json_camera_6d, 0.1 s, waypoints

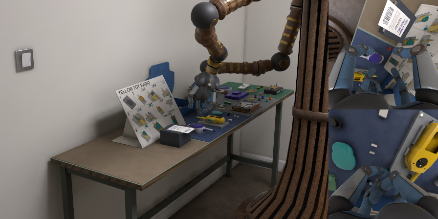R 239 37 2563, 0 96 28, -85 15 -50, 4, tips 0 -4 173, -27 0 109, 0 19 181, 16 0 141. L 169 -22 2242, -33 88 35, -72 0 -69, 80, tips 0 50 179, 50 0 179, 0 -50 179, -50 0 179. Base. Camera 783, -1 -96 -28
{"right": {"position": [0.239, 0.037, 2.563], "rotation": [0.519, 0.240, -0.820, -0.855, 0.149, -0.497], "gripper": 0.004, "thumb": [0.000, -0.004, 0.173], "index": [-0.027, 0.000, 0.109], "middle": [0.000, 0.019, 0.181], "ring": [0.016, 0.000, 0.141]}, "left": {"position": [0.169, -0.022, 2.242], "rotation": [0.610, 0.481, -0.630, -0.720, 0.005, -0.694], "gripper": 0.080, "thumb": [0.000, 0.050, 0.179], "index": [0.050, 0.000, 0.179], "middle": [0.000, -0.050, 0.179], "ring": [-0.050, 0.000, 0.179]}, "base": [0.000, 0.000, 0.000]}

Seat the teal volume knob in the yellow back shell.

{"right": {"position": [0.239, 0.038, 2.562], "rotation": [0.518, 0.241, -0.821, -0.855, 0.147, -0.497], "gripper": 0.000, "thumb": [0.000, -0.003, 0.172], "index": [-0.026, 0.000, 0.112], "middle": [0.000, 0.017, 0.180], "ring": [0.020, 0.000, 0.136]}, "left": {"position": [0.169, -0.022, 2.242], "rotation": [0.618, 0.485, -0.619, -0.711, 0.007, -0.703], "gripper": 0.079, "thumb": [0.000, 0.049, 0.179], "index": [0.049, 0.001, 0.179], "middle": [0.000, -0.049, 0.179], "ring": [-0.050, 0.000, 0.179]}, "base": [0.000, 0.000, 0.000]}
